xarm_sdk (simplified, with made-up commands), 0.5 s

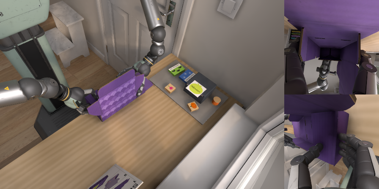R 435 60 850, 18 54 -82, 9 -84 -54, 37, tips 0 -30 145, 23 24 147, 0 25 147, -23 24 146. L 454 277 821, -2 -80 -60, 100 -3 0, 126, tips 0 75 145, 23 -74 147, 0 -72 147, -23 -72 147. Base. Camera 904 -109 1608, -38 41 -83, 69 72 5
right.set_servo_cartesian([434.8, 60.0, 850.4, -146.8, -11.8, -1.3])
right.set_gripper_position(249)
right.move_thumb(0.0, -30.0, 145.0)
right.move_index(23.0, 24.2, 146.7)
right.move_middle(0.0, 24.7, 146.8)
right.move_ring(-23.0, 24.0, 146.4)
left.set_servo_cartesian([453.6, 277.1, 821.0, 180.0, 53.1, 88.3])
left.set_gripper_position(850)
left.move_thumb(0.0, 75.5, 144.6)
left.move_index(23.0, -73.7, 146.6)
left.move_middle(0.0, -71.8, 147.1)
left.move_ring(-23.0, -72.1, 147.0)
base.move(0.0, 0.0, 0.0)

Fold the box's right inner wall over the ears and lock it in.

right.set_servo_cartesian([435.6, 58.0, 849.1, -136.5, -11.5, -0.8])
right.set_gripper_position(197)
right.move_thumb(0.0, -25.0, 143.0)
right.move_index(23.0, 21.7, 145.7)
right.move_middle(0.0, 22.2, 145.8)
right.move_ring(-23.0, 22.0, 146.4)
left.set_servo_cartesian([454.2, 276.2, 821.0, 180.0, 53.1, 88.5])
left.move_thumb(0.0, 72.9, 146.6)
left.move_index(23.0, -73.8, 146.5)
left.move_middle(0.0, -73.2, 146.8)
left.move_ring(-23.0, -69.0, 149.0)
